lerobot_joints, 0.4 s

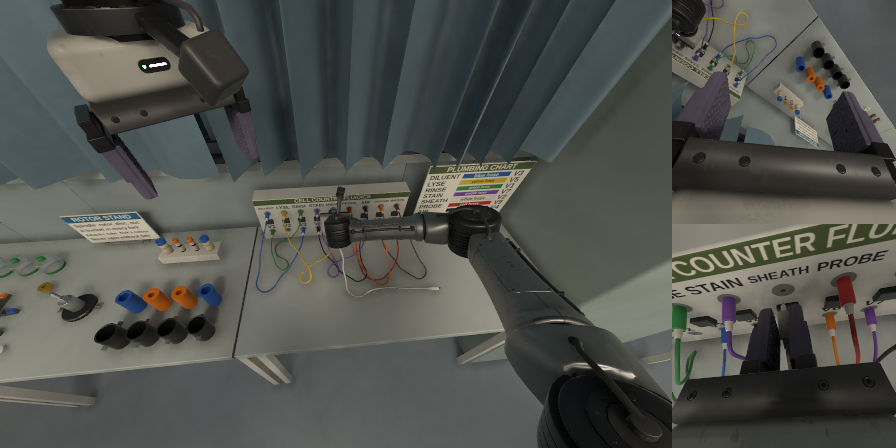R joints 65 52 -84 94 12 -74 -85, 645 -404 162, 71 -50 -50, -58 -82 0, 12. L joints 137 -1 -106 64 139 -98 62, 471 -76 597, 0 0 -100, 0 100 0, 94. Torso joints 376. Base. Camera 220 -51 725, 51 -44 -74, -65 -76 0
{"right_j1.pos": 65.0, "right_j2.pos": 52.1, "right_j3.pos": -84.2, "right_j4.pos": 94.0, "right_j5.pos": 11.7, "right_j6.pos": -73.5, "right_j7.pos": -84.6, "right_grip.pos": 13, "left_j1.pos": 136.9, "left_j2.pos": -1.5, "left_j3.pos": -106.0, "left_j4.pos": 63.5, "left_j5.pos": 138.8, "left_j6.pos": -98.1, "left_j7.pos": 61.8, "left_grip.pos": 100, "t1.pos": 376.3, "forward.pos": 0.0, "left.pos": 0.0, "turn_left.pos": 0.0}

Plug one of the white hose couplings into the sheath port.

{"right_j1.pos": 65.2, "right_j2.pos": 51.9, "right_j3.pos": -84.1, "right_j4.pos": 92.3, "right_j5.pos": 11.8, "right_j6.pos": -72.0, "right_j7.pos": -85.2, "right_grip.pos": 0, "left_j1.pos": 136.9, "left_j2.pos": -1.5, "left_j3.pos": -106.0, "left_j4.pos": 63.5, "left_j5.pos": 138.8, "left_j6.pos": -98.1, "left_j7.pos": 61.8, "left_grip.pos": 100, "t1.pos": 376.3, "forward.pos": 0.0, "left.pos": 0.0, "turn_left.pos": 0.0}
